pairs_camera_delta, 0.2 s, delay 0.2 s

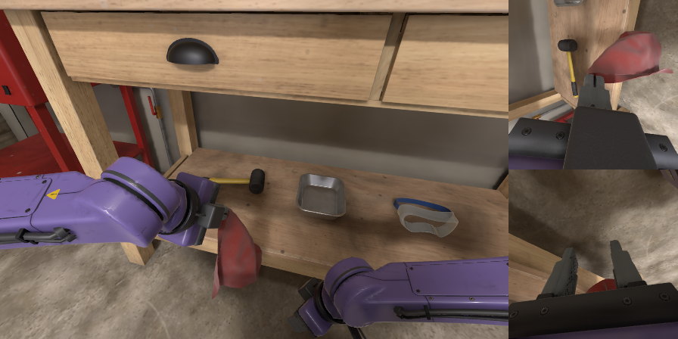R 105 310 505, -23 62 75, -76 37 -54, 45. L -66 78 436, 28 21 94, -29 95 -13, 2. Base. Head 10 35. Camera 836, 0 -82 -57

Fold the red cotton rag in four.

R: position x=+1 y=+1 z=+0 rotation rx=-0.1 ry=+0.0 rz=+0.1 | L: position x=+1 y=+0 z=+1 rotation rx=-0.1 ry=-0.1 rz=+0.1 grip=-2 | base forward=+0 left=+0 turn_left=-0.1
